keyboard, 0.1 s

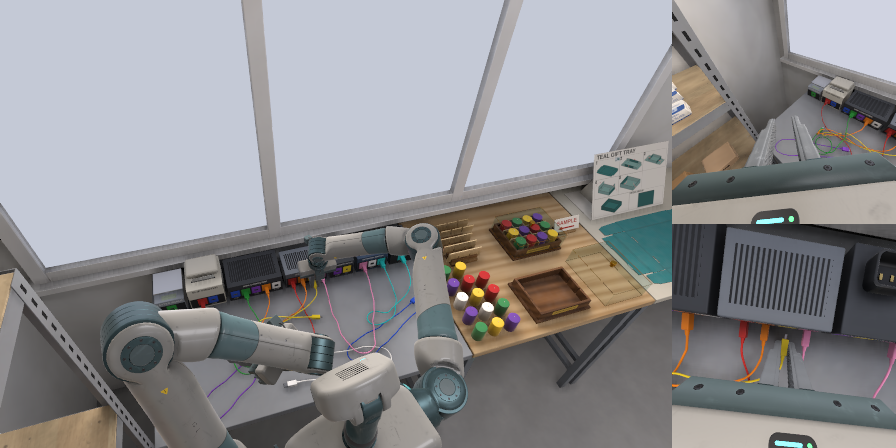R -38 1302 985, -7 97 21, 95 0 30, 12. L -208 945 512, -75 57 33, 40 0 92, 30. Base. Camera 1348, 2 71 71, 100 -3 0

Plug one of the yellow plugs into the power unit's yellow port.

R> x12
